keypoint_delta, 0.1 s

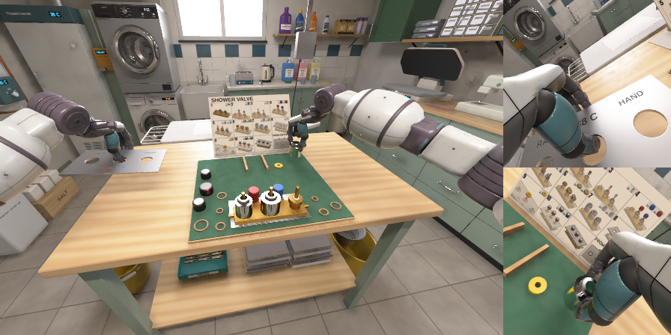R 197 367 755, 0 100 2, -41 -2 91, 29, tips 22 24 153, 22 92 154, 9 54 83. L -473 336 612, -3 98 18, 17 19 -97, 50, tips 21 -23 153, 30 -93 155, 6 -93 155. Base. Head -10 33. Camera 479, 0 55 84, 100 0 0

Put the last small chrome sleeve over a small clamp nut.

R491483452494499511506501484t501515498i502483497m500500497 L500498500498498514503504485t501486498i500509499m500503499 B500500500 E500501
